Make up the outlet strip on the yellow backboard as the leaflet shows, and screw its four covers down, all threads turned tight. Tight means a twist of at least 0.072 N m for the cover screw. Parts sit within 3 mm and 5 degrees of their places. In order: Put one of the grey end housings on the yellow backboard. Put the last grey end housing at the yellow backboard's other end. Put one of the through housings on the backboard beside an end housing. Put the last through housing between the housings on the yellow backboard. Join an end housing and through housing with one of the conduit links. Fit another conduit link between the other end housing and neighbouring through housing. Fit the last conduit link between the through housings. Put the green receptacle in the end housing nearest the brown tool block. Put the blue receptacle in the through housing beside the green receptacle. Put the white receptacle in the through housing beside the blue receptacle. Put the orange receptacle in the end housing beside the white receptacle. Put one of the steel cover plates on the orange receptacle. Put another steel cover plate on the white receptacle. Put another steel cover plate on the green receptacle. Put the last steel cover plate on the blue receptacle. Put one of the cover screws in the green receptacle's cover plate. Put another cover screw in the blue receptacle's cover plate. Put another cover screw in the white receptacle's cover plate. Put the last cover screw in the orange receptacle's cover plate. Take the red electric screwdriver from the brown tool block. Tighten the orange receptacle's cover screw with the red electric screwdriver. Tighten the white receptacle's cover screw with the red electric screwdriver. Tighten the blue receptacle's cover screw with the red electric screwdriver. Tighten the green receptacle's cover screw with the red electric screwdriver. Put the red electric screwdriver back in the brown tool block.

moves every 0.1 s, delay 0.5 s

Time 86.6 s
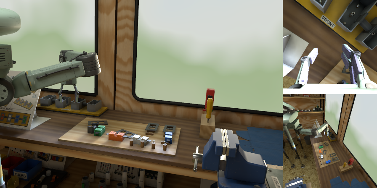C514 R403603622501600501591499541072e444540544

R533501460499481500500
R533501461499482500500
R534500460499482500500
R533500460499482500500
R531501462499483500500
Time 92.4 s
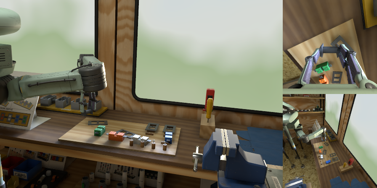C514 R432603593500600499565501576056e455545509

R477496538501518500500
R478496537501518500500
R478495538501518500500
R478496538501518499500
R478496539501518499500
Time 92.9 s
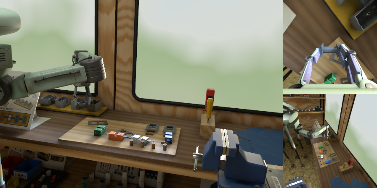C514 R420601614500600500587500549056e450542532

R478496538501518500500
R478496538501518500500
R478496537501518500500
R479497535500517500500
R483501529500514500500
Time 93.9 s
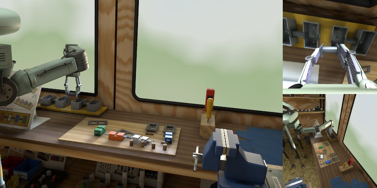C514 R397597656500600499599500484056e422541571

R500502500
R500502500
hold
hold
hold
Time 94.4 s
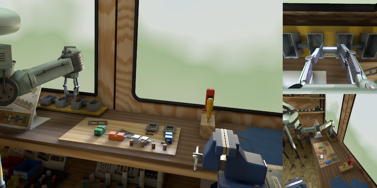C514 R395601660500600500597500476056e420543573

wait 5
R501502500
R501504499
R500505499
R500504500
R500504500
R500503500
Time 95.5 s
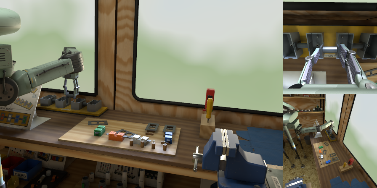C514 R395602660500600500597500477056e420543573

R500502500
hold
hold
hold
R500506499
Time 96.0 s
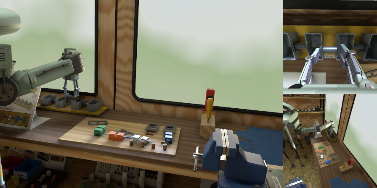C514 R395604660500600500597500477056e420544573

R500513499
R500516500
R500515500
R500512500
R501508500
hold
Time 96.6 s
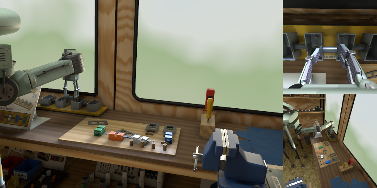C514 R395606659500600500597500477056e421546573

R500501500
R500501500500500500500
hold
hold
hold
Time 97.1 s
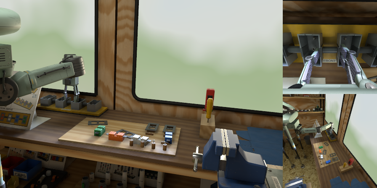C514 R395612660500600500597500477056e421548573

R500500500500500500512
hold
hold
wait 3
R500492500
R501484499500500500478
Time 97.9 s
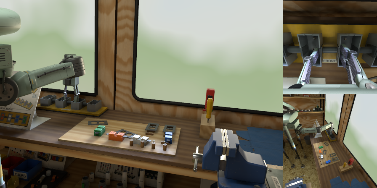C514 R395613660500600500597500477067e421548573

R504481494
R508484487
R516491475
R524497464
R528500458
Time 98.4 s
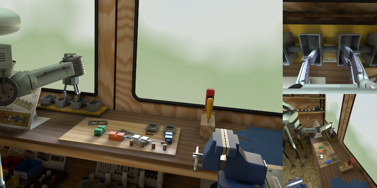C514 R395610660500600500597500477069e421548573

R529500456
R528500456
R529500455e528499457
R530500454
R529500455499499500500
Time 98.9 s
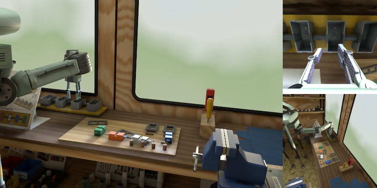C514 R405605644500600501597500477047e435542558

R529500456
R529500456
R530500455
R529500456
R529500456
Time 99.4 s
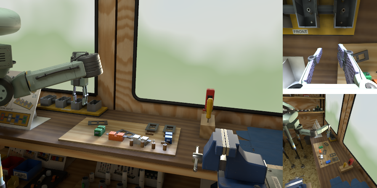C514 R420605619500600501597500477047e449540533

R529500456
R529500455
R528500457
R528499457499499500500
R527500458
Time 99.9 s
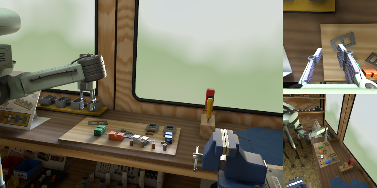C514 R435604595500600501597500477047e454539506

R524502463
R518505472
R510509485
R504512494
R501509499
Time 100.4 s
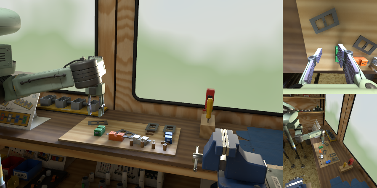C514 R450604571500600501598500478047e452540480

R501504500
R500502500
R500502500
hold
hold
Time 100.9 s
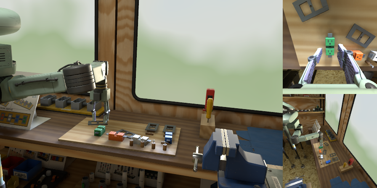C514 R454609563500600500598500478047e450542472

hold
R500504500
R500509500500500501500
R499513499e502511499
R500516499
R500514500
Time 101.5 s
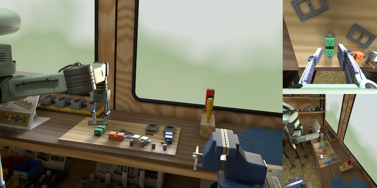C514 R455609563500600500598500478047e450543472

R500509500
hold
hold
R500500500500499500476
hold
